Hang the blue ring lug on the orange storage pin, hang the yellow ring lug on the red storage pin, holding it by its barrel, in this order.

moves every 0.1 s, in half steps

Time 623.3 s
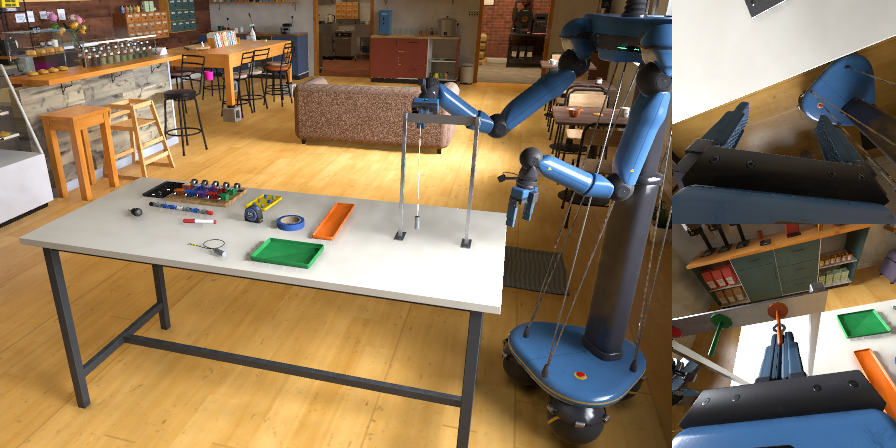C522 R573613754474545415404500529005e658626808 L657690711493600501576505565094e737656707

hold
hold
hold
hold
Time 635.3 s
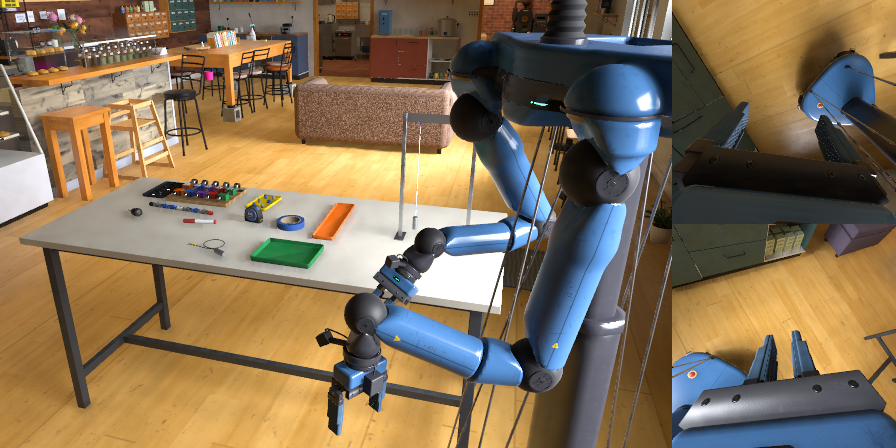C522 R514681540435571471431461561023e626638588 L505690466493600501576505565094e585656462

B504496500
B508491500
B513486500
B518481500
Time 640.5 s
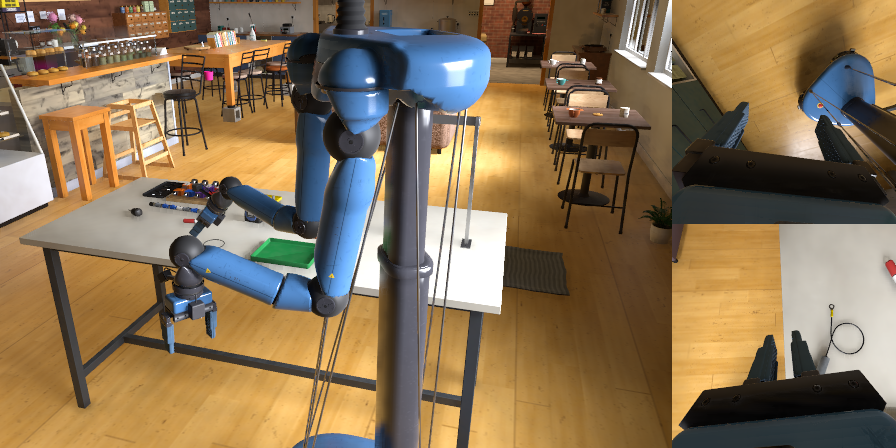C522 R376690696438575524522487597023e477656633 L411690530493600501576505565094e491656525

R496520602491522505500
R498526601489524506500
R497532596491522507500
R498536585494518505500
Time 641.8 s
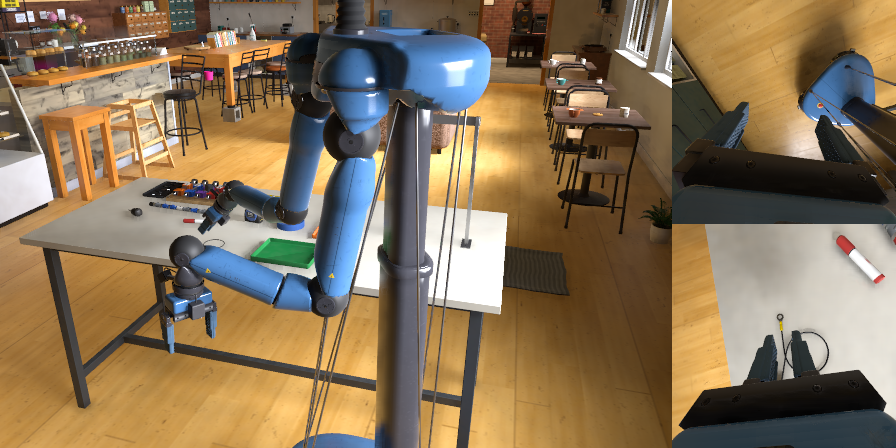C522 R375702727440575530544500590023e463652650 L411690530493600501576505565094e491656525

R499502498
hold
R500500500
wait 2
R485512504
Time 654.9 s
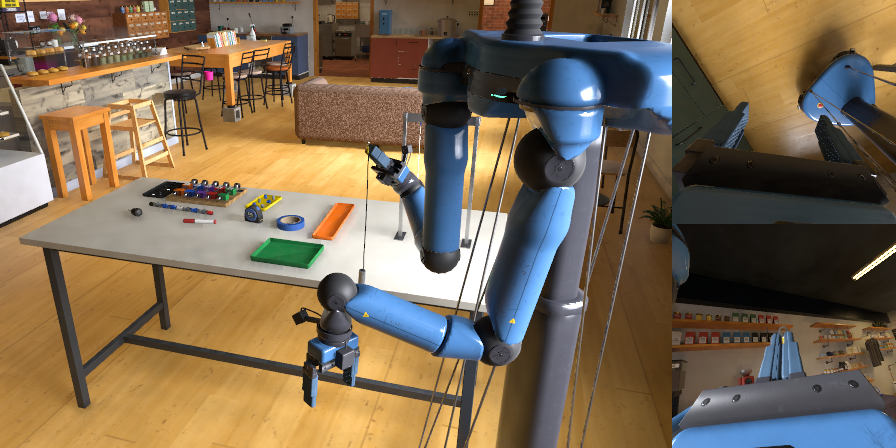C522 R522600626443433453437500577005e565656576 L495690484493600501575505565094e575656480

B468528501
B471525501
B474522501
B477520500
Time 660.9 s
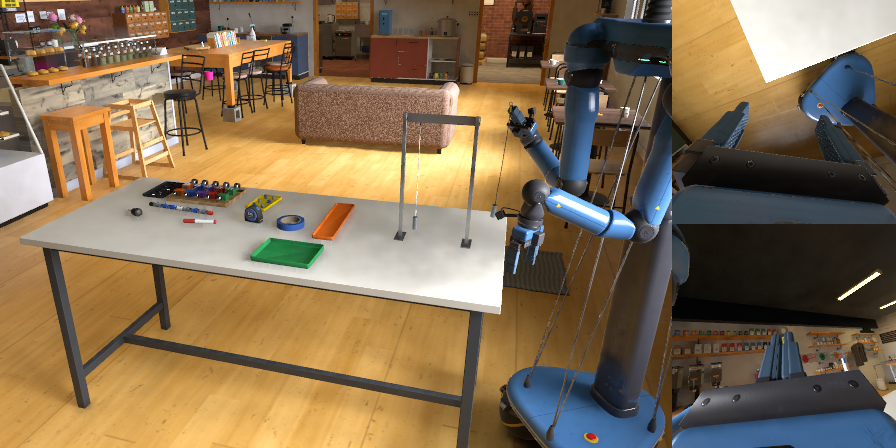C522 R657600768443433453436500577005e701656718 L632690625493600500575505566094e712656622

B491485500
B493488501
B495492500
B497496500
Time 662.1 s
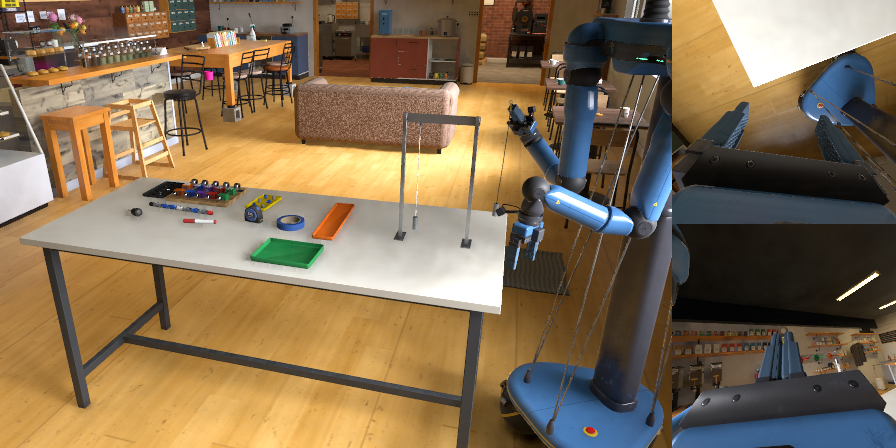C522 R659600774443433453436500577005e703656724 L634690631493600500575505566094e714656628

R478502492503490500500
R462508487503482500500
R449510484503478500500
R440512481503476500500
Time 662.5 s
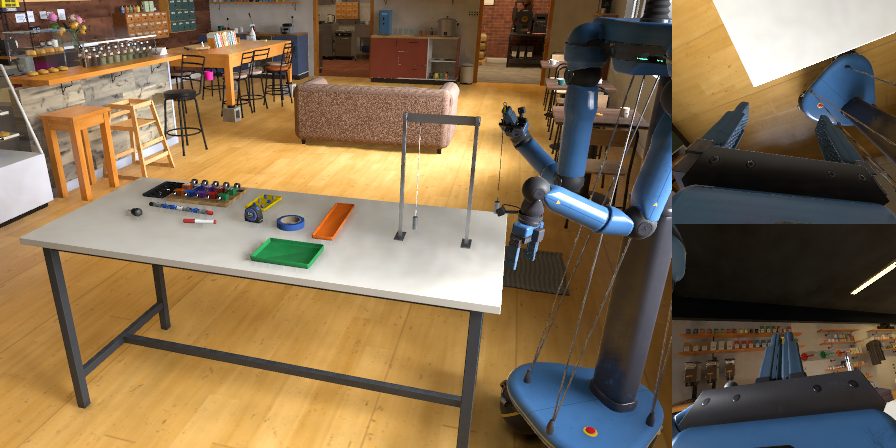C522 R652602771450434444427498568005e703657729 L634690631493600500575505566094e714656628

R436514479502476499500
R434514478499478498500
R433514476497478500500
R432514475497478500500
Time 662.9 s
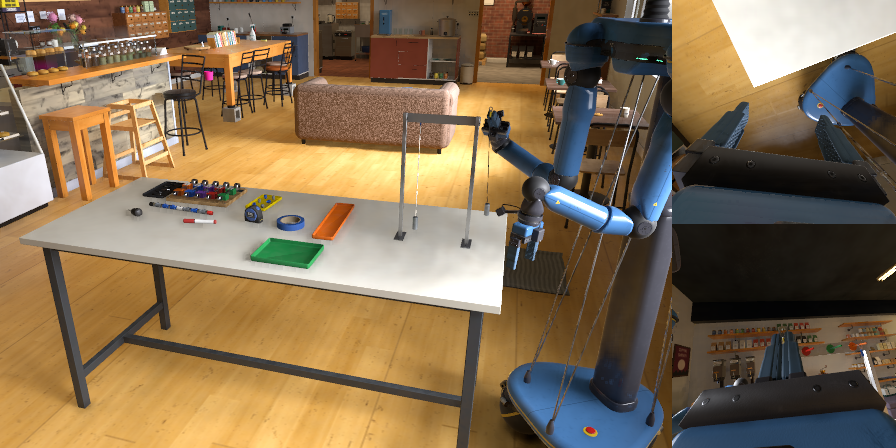C522 R637605766462433436415498553005e700657736 L634690631493600500575505566094e714656628

R432514475497480500500
R433514476499480498500
R436512476499480498500
R440512476499480498500
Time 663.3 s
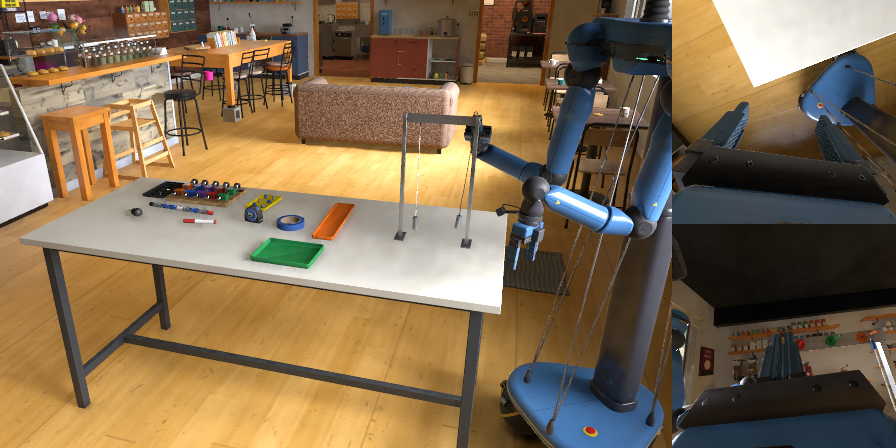C522 R622608761472432432408499539005e693656742 L634690631493600500575505566094e714656628

R446510476500482497500
R461506480500488497500
R478502484502494499500
R491500492
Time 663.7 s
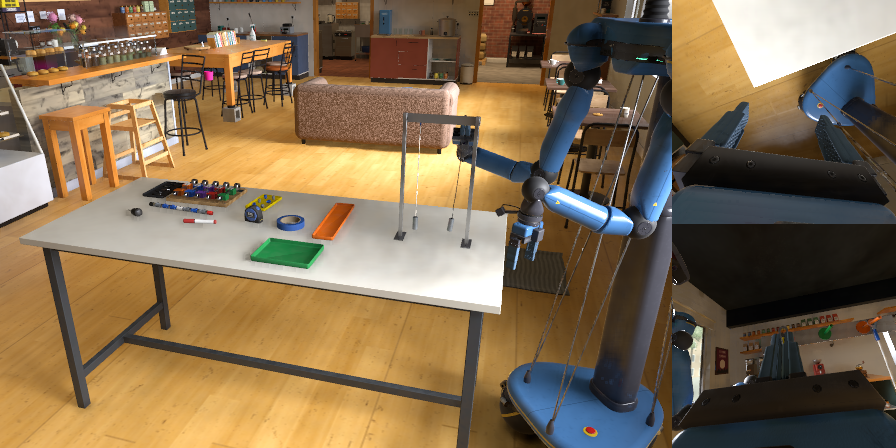C522 R613610756479432430404500529005e686654746 L634690631493600500575505566094e714656628

R498500497500500500500
hold
hold
hold
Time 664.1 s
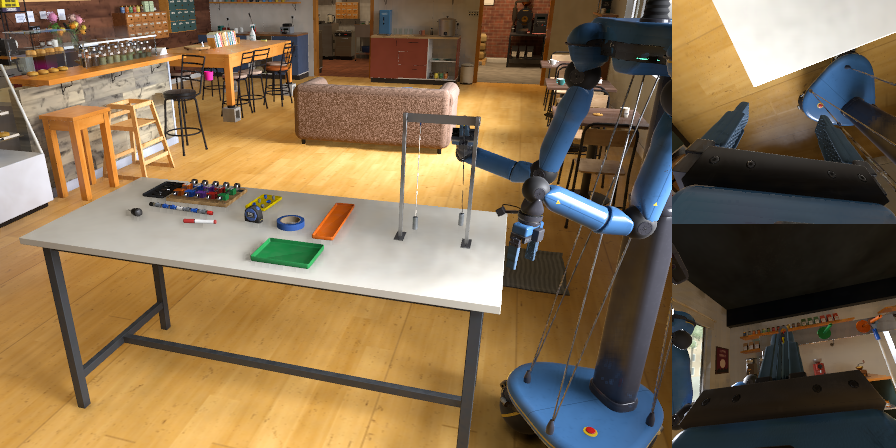C522 R612610756479432429404500529005e686654746 L634690631493600500575505566094e714656628

hold
hold
R503498500
hold
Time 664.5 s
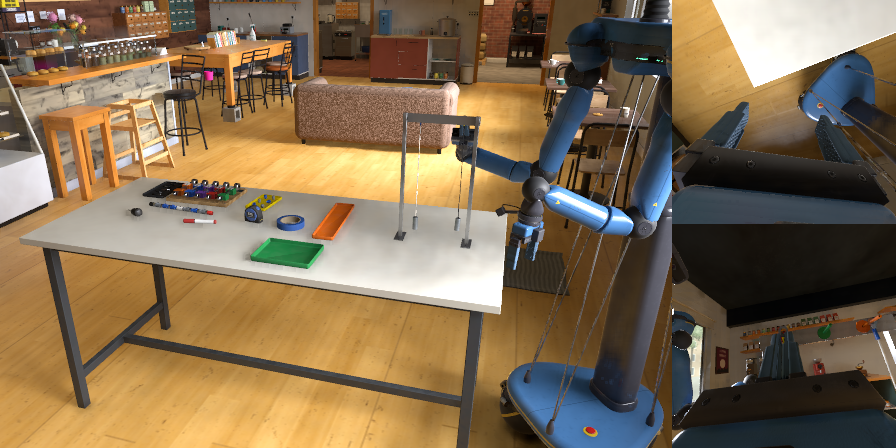C522 R612610756479432429404500529005e686654746 L634690631493600500575505566094e714656628

hold
hold
hold
hold
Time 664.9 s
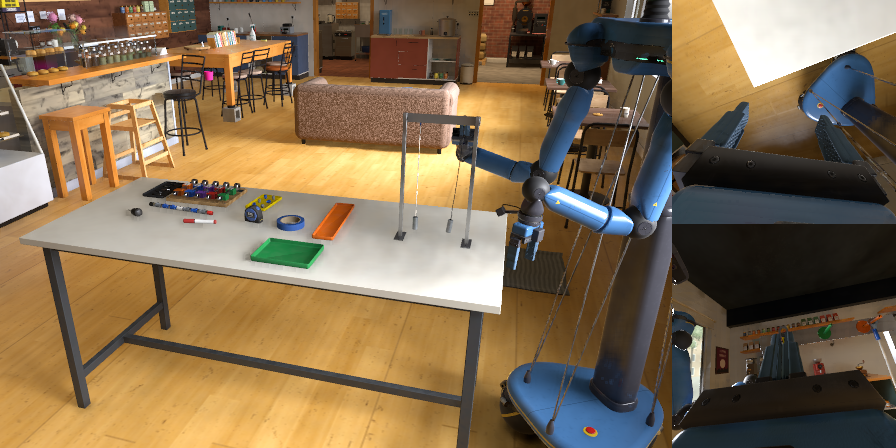C522 R613610756479432430404500529005e686654746 L634690631493600500575505566094e714656628

hold
hold
hold
hold
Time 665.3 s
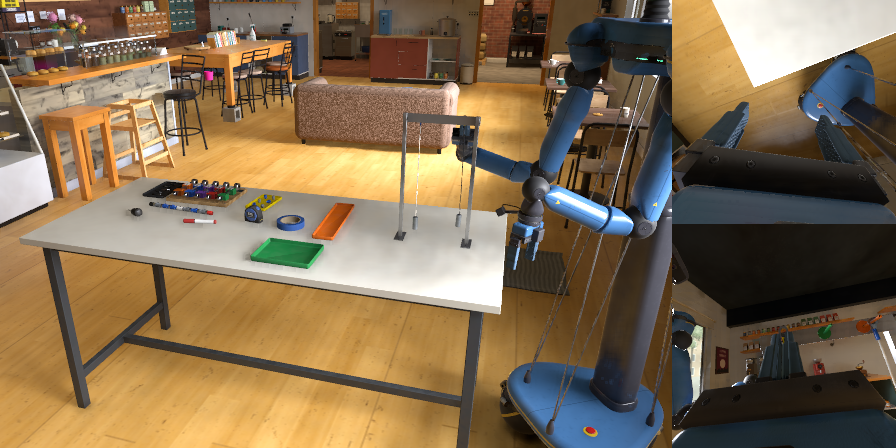C522 R613610756479432430404500529005e686654746 L634690631493600500575505566094e714656628

hold
hold
hold
hold
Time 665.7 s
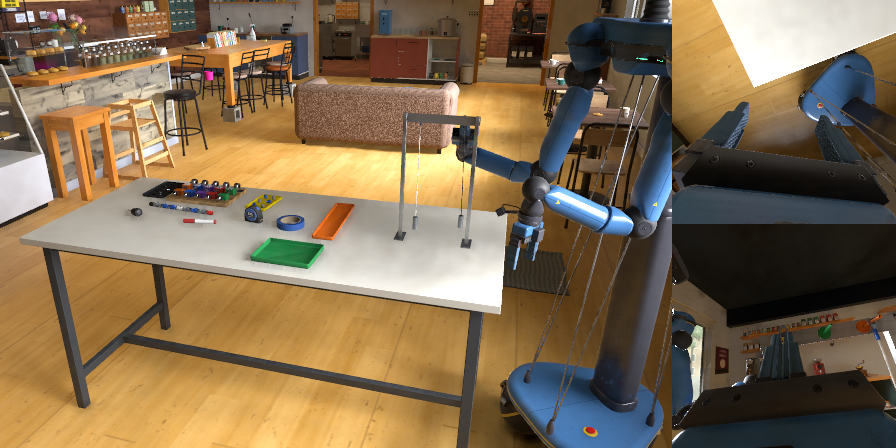C522 R613610756479432430404500529005e686654746 L634690631493600500575505566094e714656628

hold
hold
hold
hold
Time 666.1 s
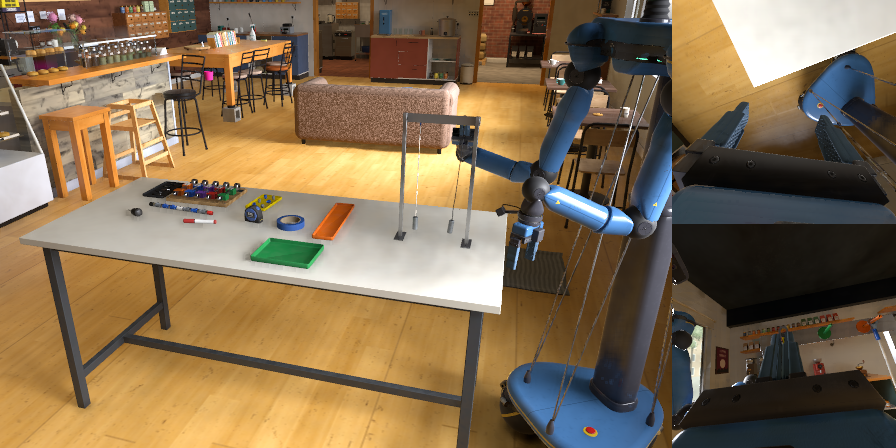C522 R613610756479432430404500529005e686654746 L634690631493600500575505566094e714656628

hold
hold
hold
hold
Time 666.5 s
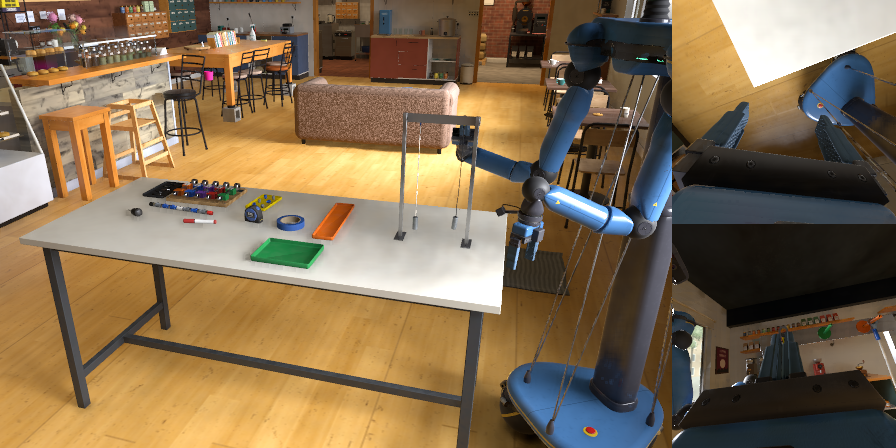C522 R613610756479432430404500529005e686654746 L634690631493600500575505566094e714656628

hold
hold
hold
hold
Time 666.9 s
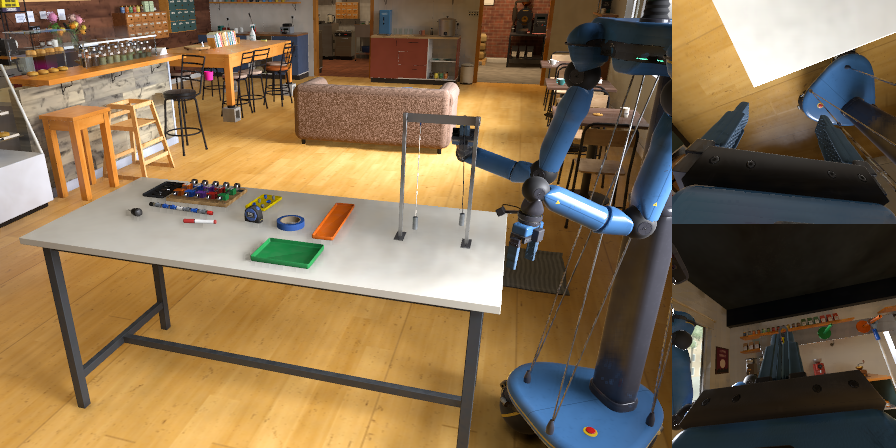C522 R613610756479432430404500529005e686654746 L634690631493600500575505566094e714656628

hold
hold
hold
hold
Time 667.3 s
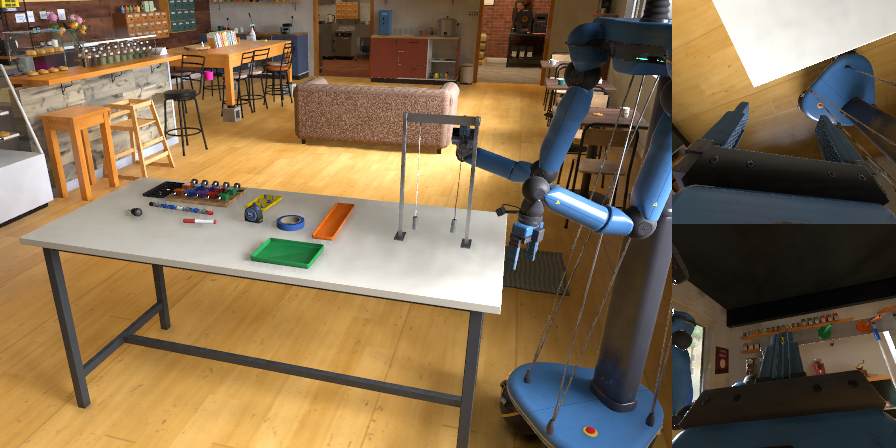C522 R613610756479432430404500529005e686654746 L634690631493600500575505566094e714656628

hold
hold
hold
hold
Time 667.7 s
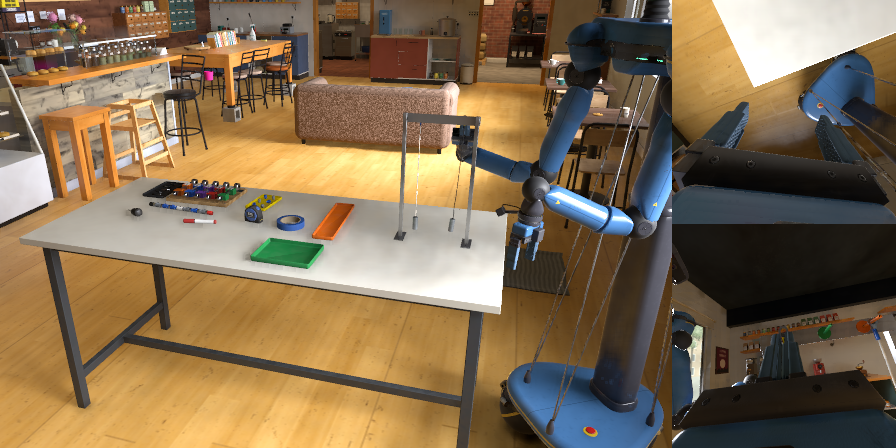C522 R613610756479432430404500529005e686654746 L634690631493600500575505566094e714656628

hold
hold
hold
hold
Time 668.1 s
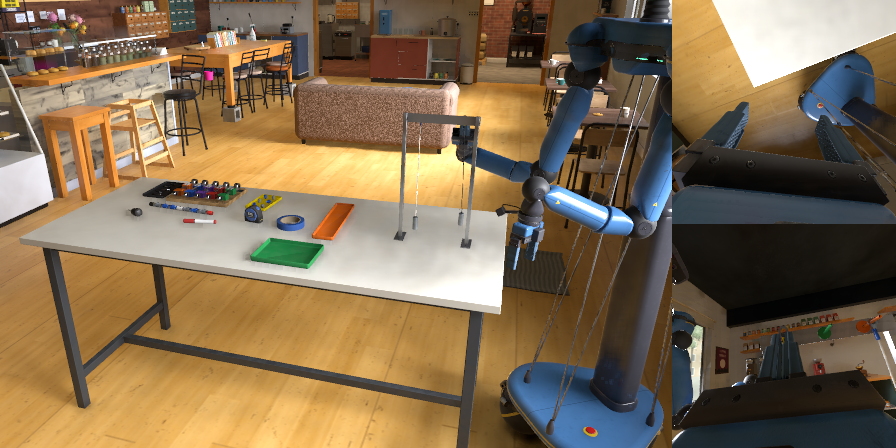C522 R613610756479432430404500529005e686654746 L634690631493600500575505566094e714656628

hold
hold
hold
hold
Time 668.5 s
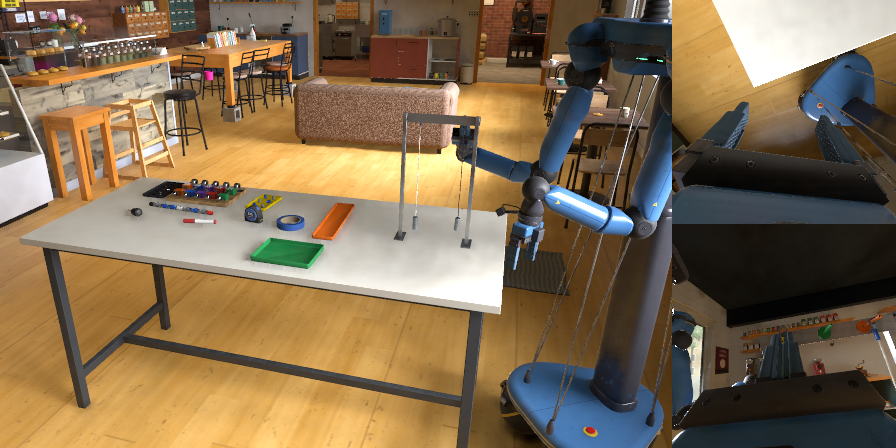C522 R613610756479432430404500529005e686654746 L634690631493600500575505566094e714656628

hold
hold
hold
hold
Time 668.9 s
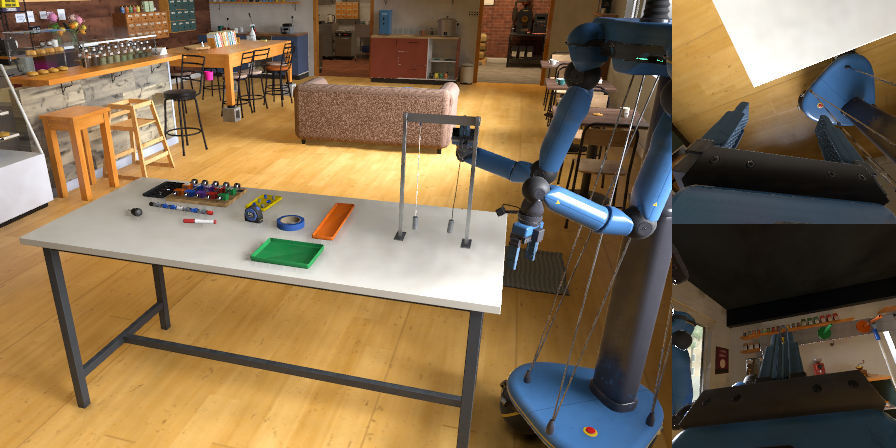C522 R613610756479432430404500529005e686654746 L634690631493600500575505566094e714656628

hold
hold
hold
hold
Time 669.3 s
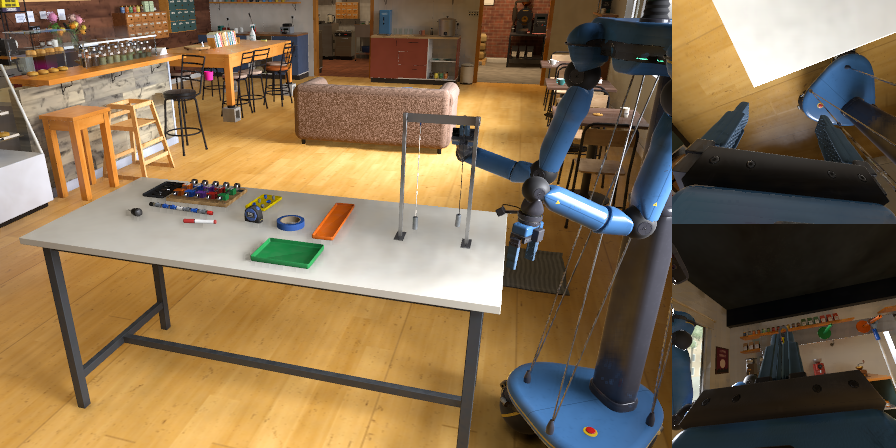C522 R613610756479432430404500529005e686654746 L634690631493600500575505566094e714656628

hold
hold
hold
hold
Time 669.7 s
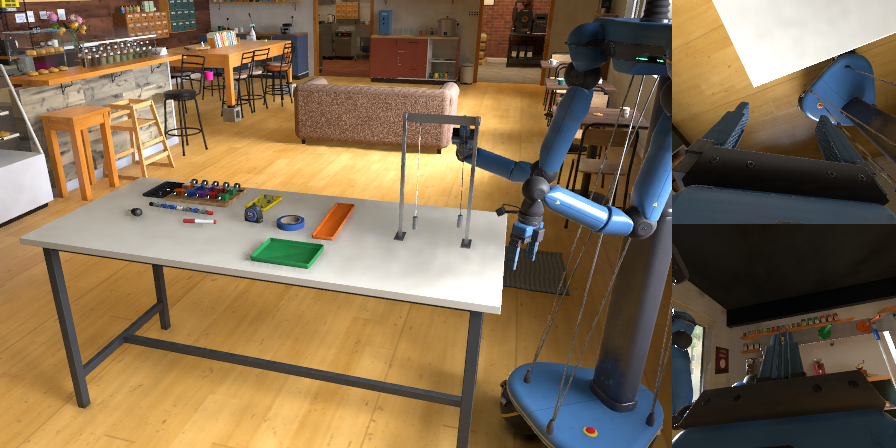C522 R613610756479432430404500529005e686654746 L634690631493600500575505566094e714656628

hold
hold
hold
hold
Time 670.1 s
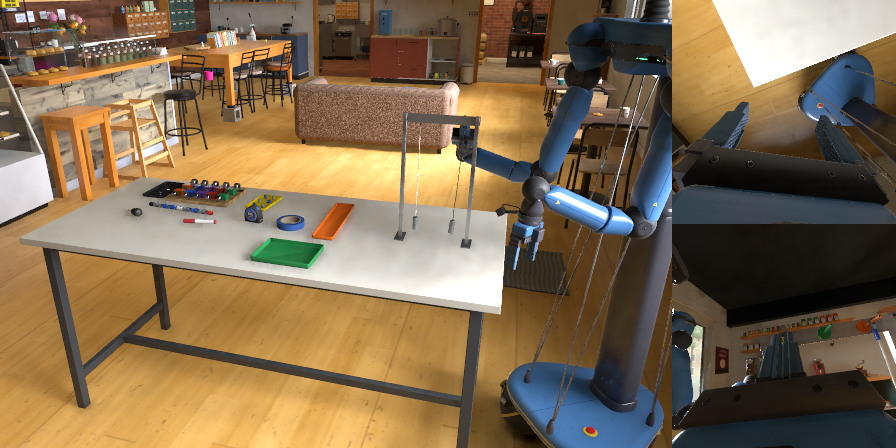C522 R613610756479432430404500529005e686654746 L634690631493600500575505566094e714656628

hold
hold
hold
hold
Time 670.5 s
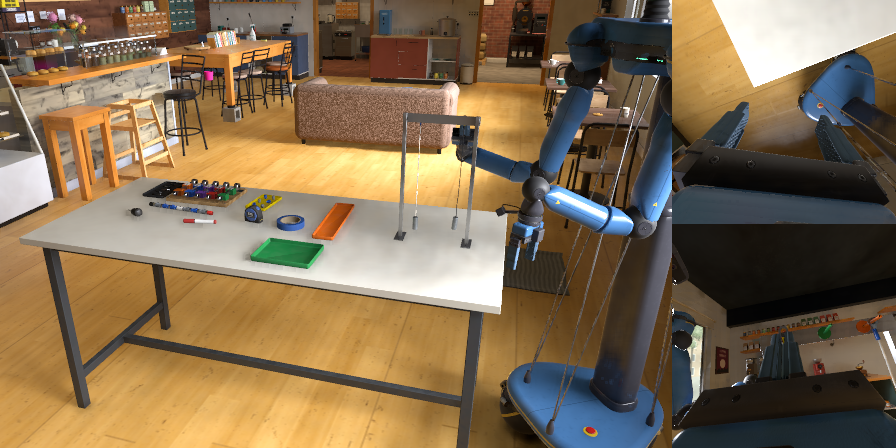C522 R613610756479432430404500529005e686654746 L634690631493600500575505566094e714656628

hold
hold
hold
hold
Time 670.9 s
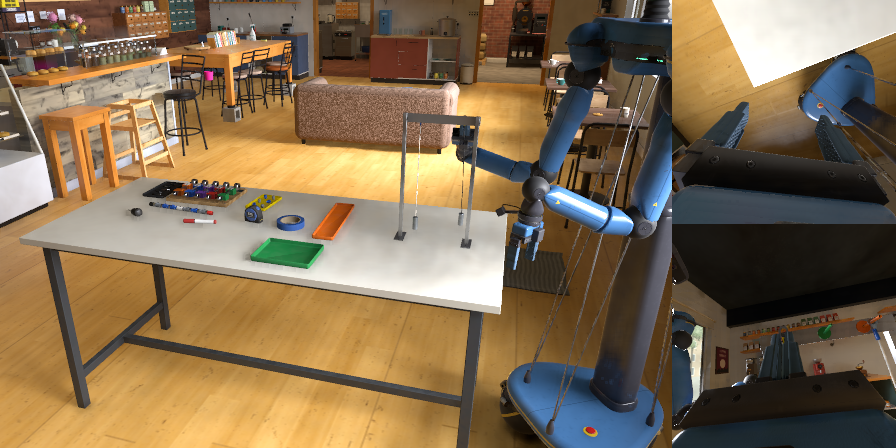C522 R613610756479432430404500529005e686654746 L634690631493600500575505566094e714656628

hold
hold
hold
hold
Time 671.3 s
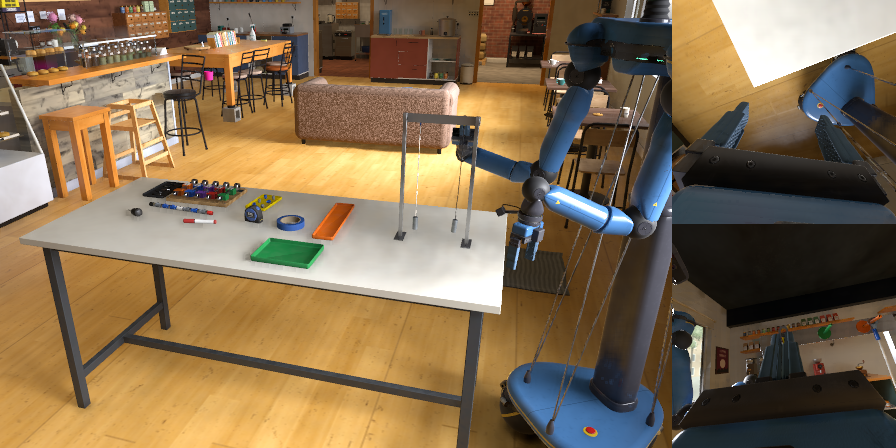C522 R613610756479432430404500529005e686654746 L634690631493600500575505566094e714656628

hold
hold
hold
hold
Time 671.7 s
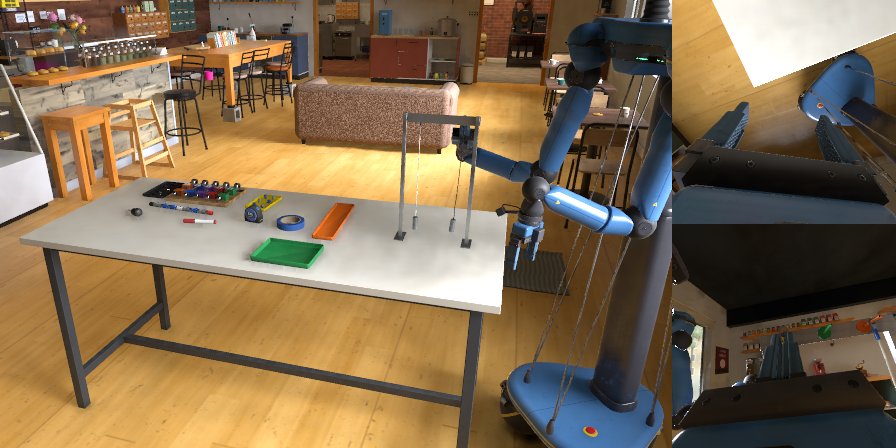C522 R613610756479432430404500529005e686654746 L634690631493600500575505566094e714656628

hold
hold
hold
hold
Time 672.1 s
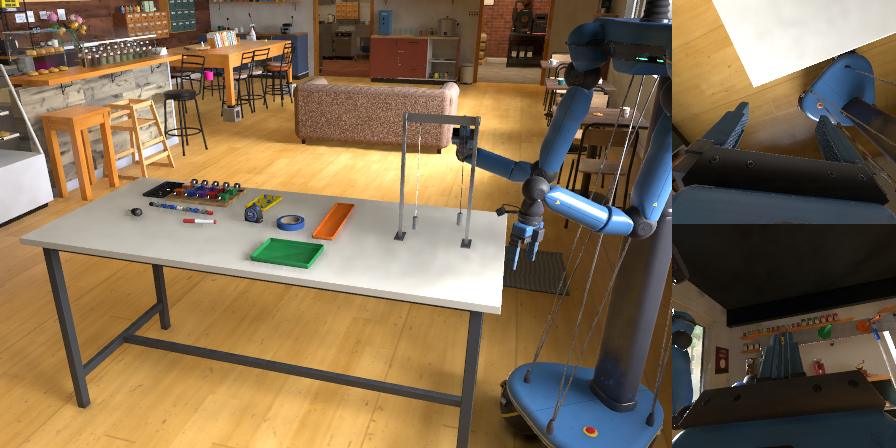C522 R613610756479432430404500529005e686654746 L634690631493600500575505566094e714656628

hold
hold
hold
hold
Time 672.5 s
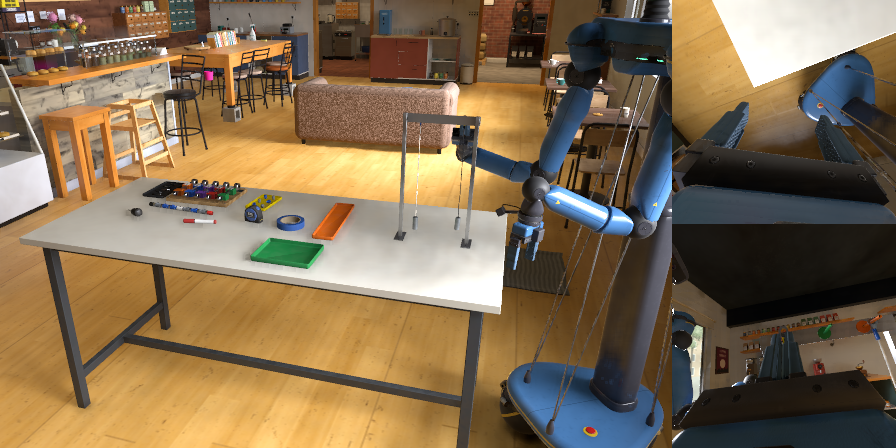C522 R613610756479432430404500529005e686654746 L634690631493600500575505566094e714656628

hold
hold
hold
hold
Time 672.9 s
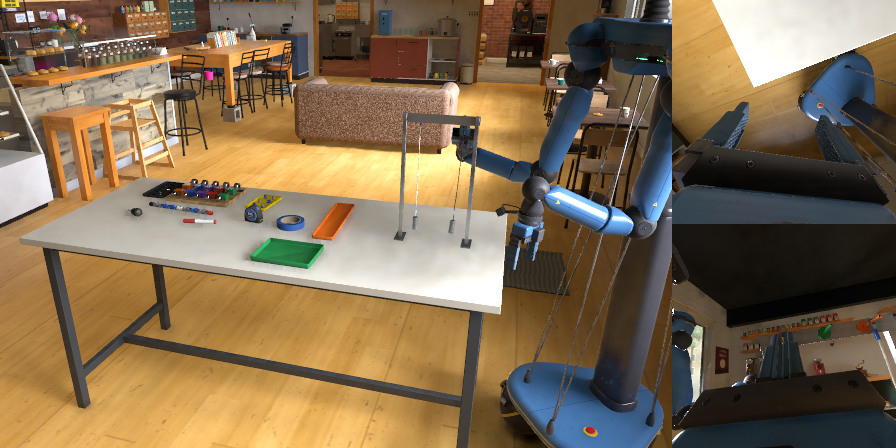C522 R613610756479432430404500529005e686654746 L634690631493600500575505566094e714656628

hold
hold
hold
hold
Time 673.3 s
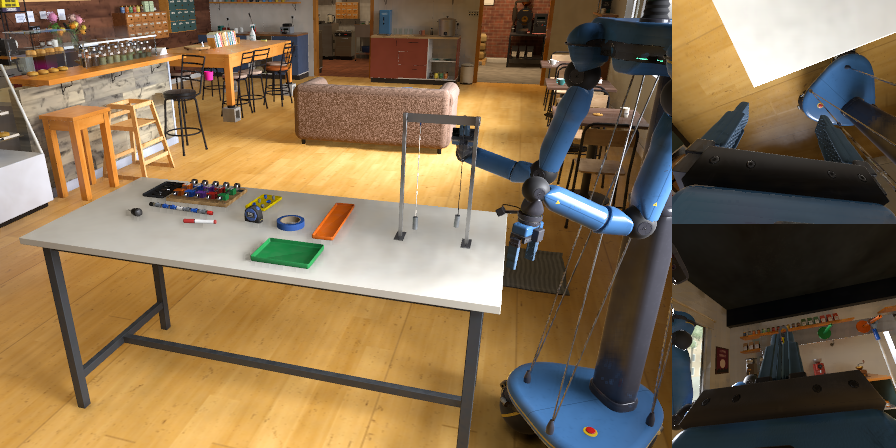C522 R613610756479432430404500529005e686654746 L634690631493600500575505566094e714656628

hold
hold
hold
hold
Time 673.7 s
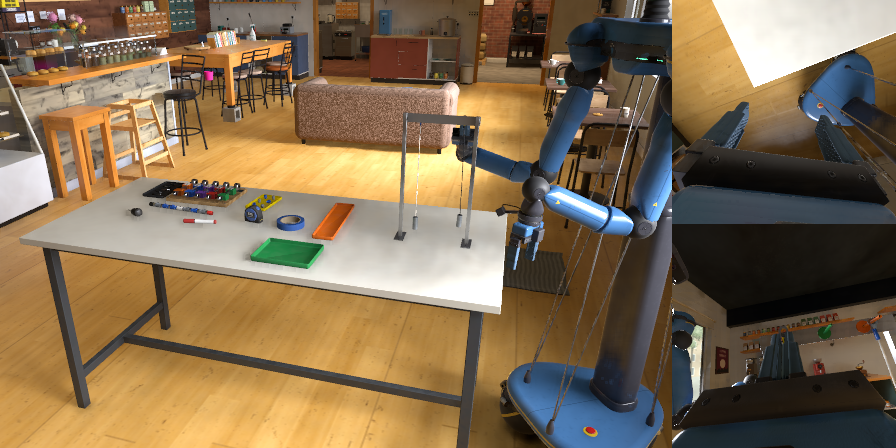C522 R613610756479432430404500529005e686654746 L634690631493600500575505566094e714656628

hold
hold
R499498496
R497496490
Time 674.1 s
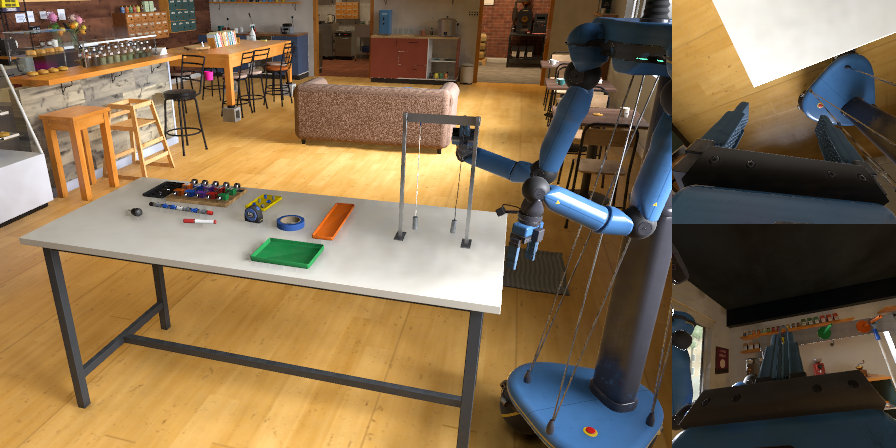C522 R612610756479432429404500529005e686654746 L634690631493600500575505566094e714656628

R495496487
R495496487
R495496484
R496498482
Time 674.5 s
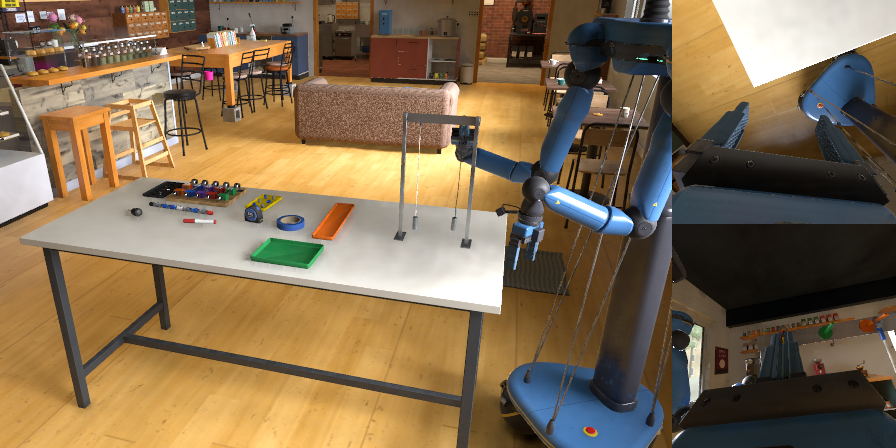C522 R611609752479432430404500529005e687655745 L634690631493600500575505566094e714656628

R495498481
R494498479
R494500479
R495500481
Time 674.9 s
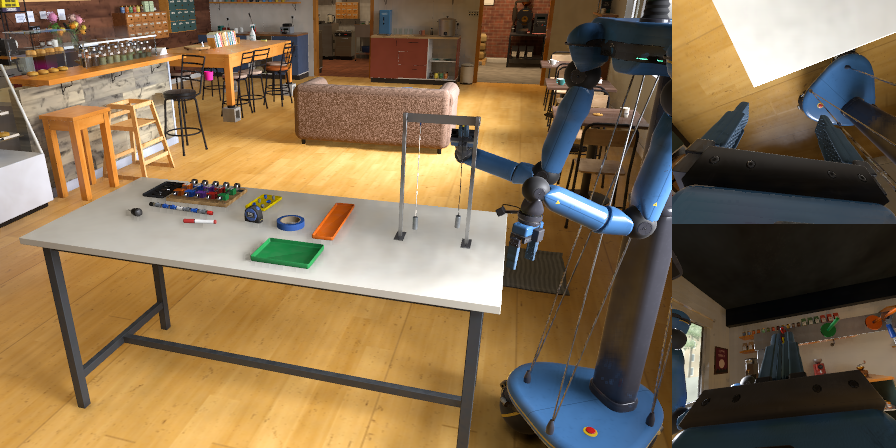C522 R610609748479432430404500529005e687655743 L634690631493600500575505566094e714656628

R497500487
hold
R500500500
hold
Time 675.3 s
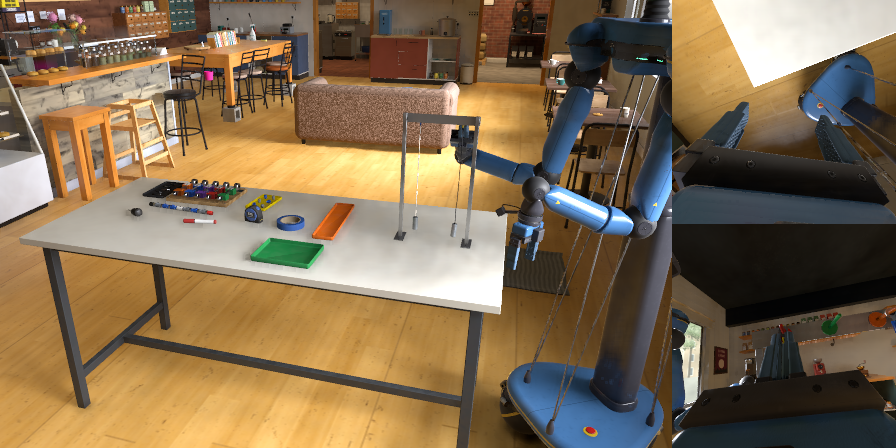C522 R609609746479432430404500529005e688655742 L634690631493600500575505566094e714656628

hold
hold
hold
R502500499500500500521
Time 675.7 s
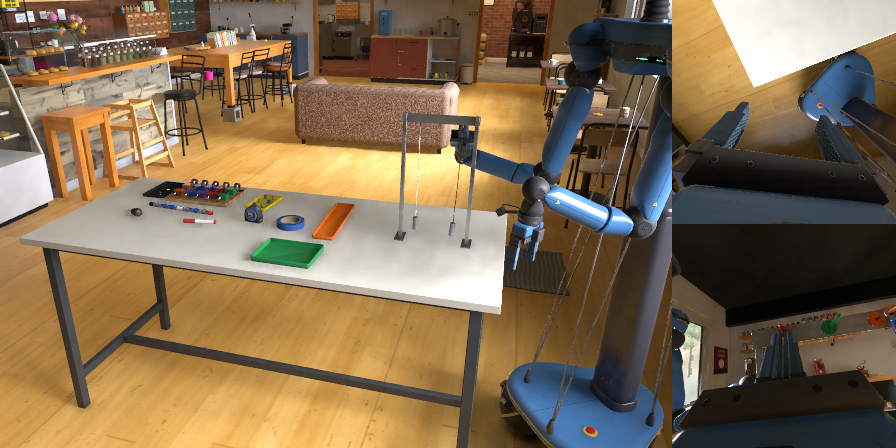C522 R609610746479432430404500529005e688655743 L634690631493600500575505566094e714656628

hold
hold
R500498500
hold
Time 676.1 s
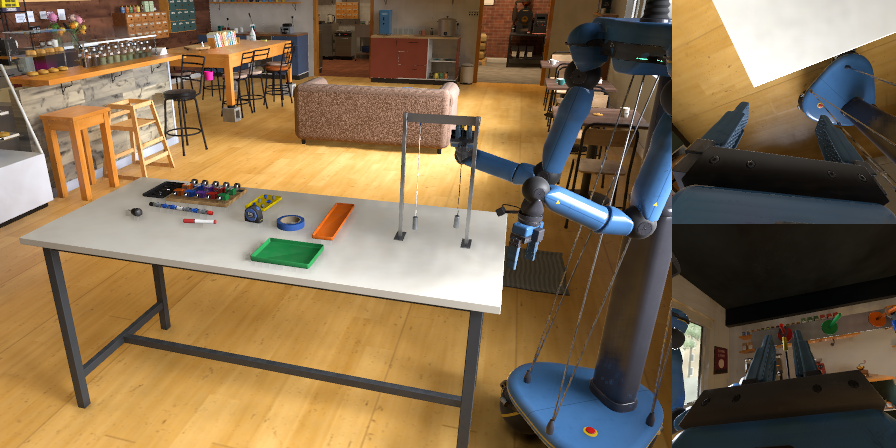C522 R609610746479432429404500529026e688655742 L634690631493600500575505566094e714656628

hold
hold
R502500506
R504500512500500500509
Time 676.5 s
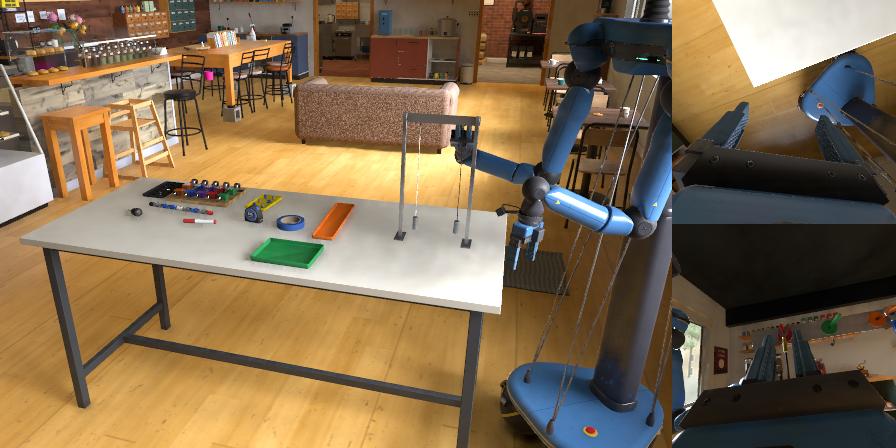C522 R610610747479432429404500529026e688655743 L634690631493600500575505566094e714656628

R508498524
R512498539500500500520
R517500555
R520500568500500500523
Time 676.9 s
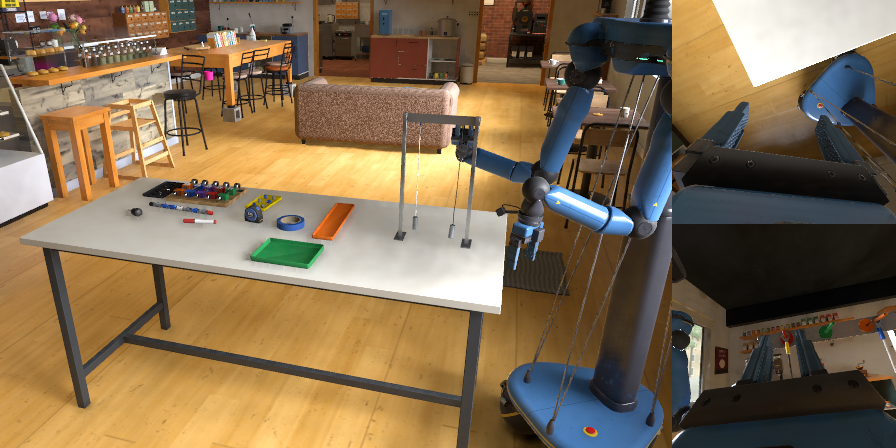C522 R612609755478432429404500529041e686654746 L634690631493600501575505566094e714656628

R521500572
R523498571
R519498556
R511498537
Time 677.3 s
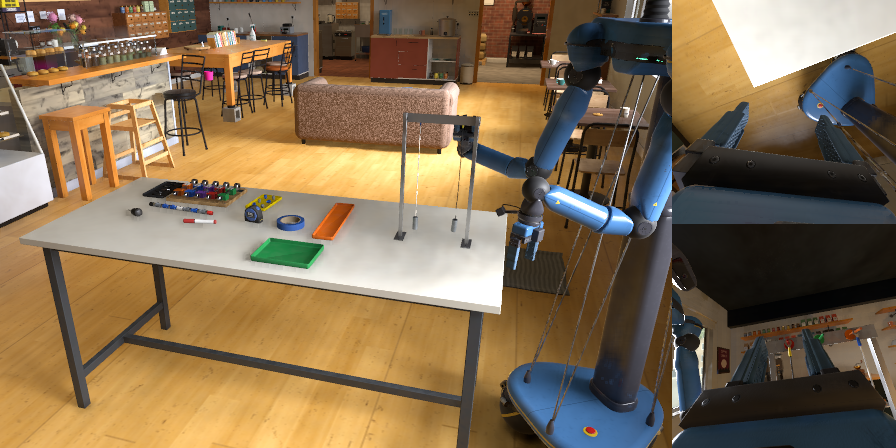C522 R617610770478433429404500529050e683652753 L634690631493600500575505566094e714656628

R508500519
hold
hold
R499498498
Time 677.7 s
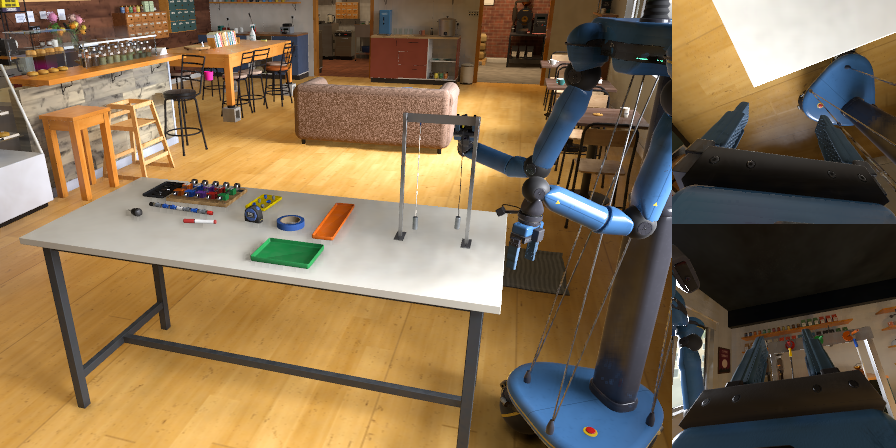C522 R618610773479433429404500529050e683652754 L634690631493600500575505566094e714656628

hold
hold
hold
hold
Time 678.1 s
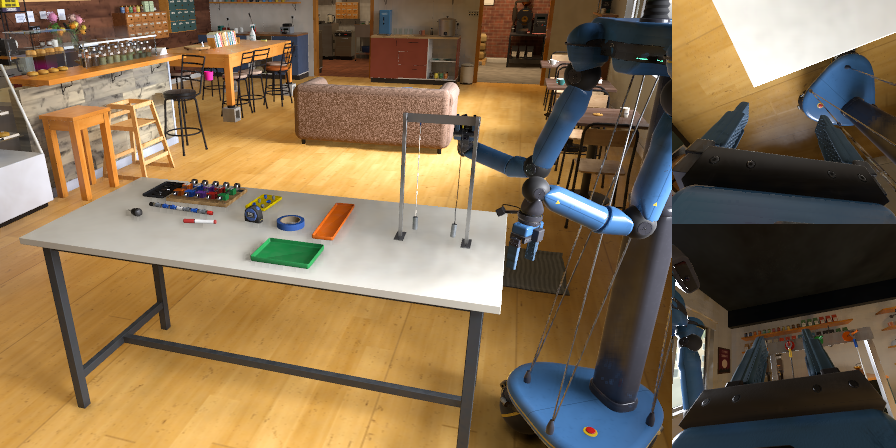C522 R617609773479432429404500529050e683652754 L634690631493600500575505566094e714656628

hold
hold
hold
hold
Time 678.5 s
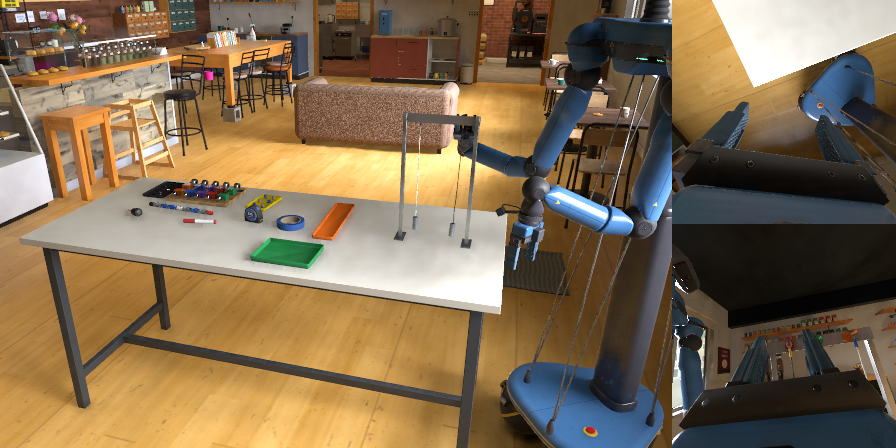C522 R617609773479432429404500529050e683652754 L634690631493600500575505566094e714656628

hold
hold
hold
hold
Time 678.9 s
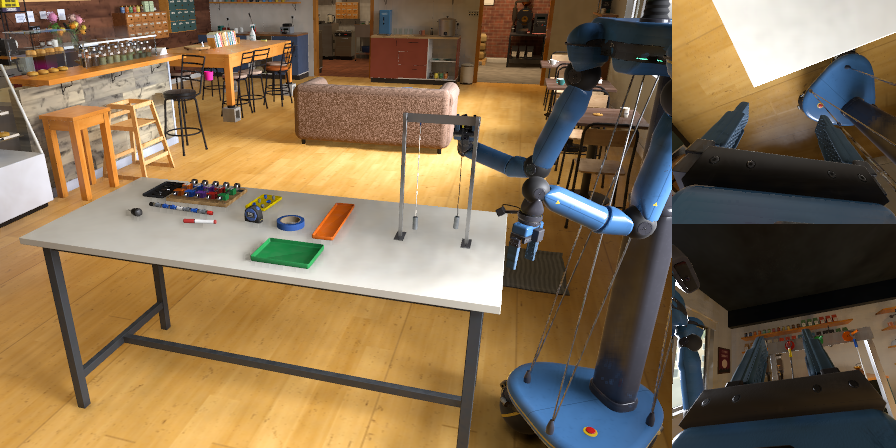C522 R617609773479432429404500529050e683652754 L634690631493600500575505566094e714656628

hold
hold
hold
hold
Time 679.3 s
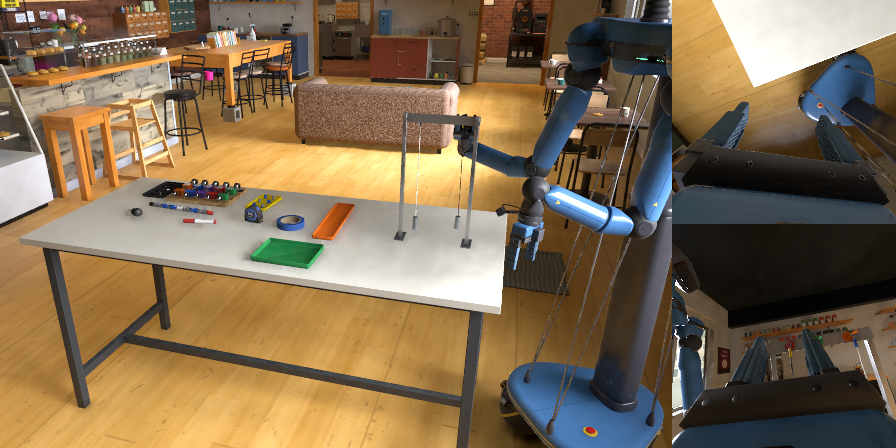C522 R617609773479432429404500529050e683652754 L634690631493600500575505566094e714656628

done
